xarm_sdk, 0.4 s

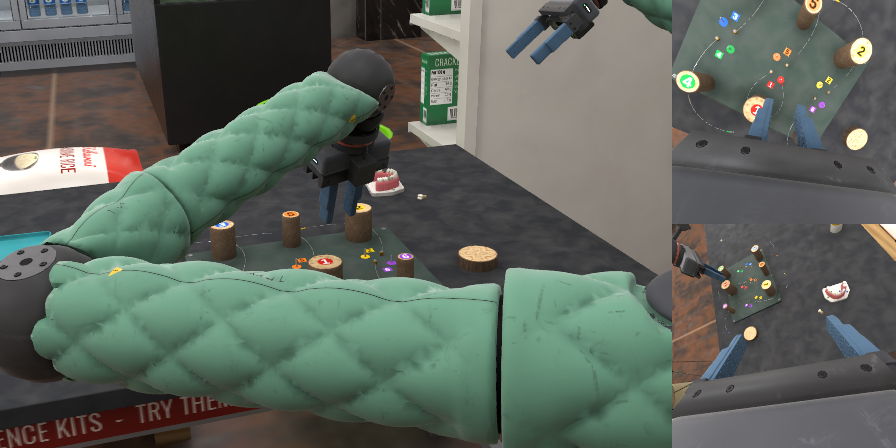R 784 -367 289, 30 68 -66, 86 -49 -11, 110. L 737 75 128, 33 -7 -94, -5 -100 6, 30. Camera -129 729 555, 74 -55 -38, -61 -80 -2
right.set_servo_cartesian([783.7, -366.9, 288.7, -170.6, -47.7, 53.4])
right.set_gripper_position(850)
left.set_servo_cartesian([736.6, 75.0, 128.0, 176.6, -19.7, -1.5])
left.set_gripper_position(234)

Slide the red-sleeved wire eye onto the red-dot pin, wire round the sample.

right.set_servo_cartesian([783.6, -367.0, 288.1, -170.6, -47.7, 53.5])
left.set_servo_cartesian([690.0, 79.6, 174.6, 175.0, -32.7, -4.1])
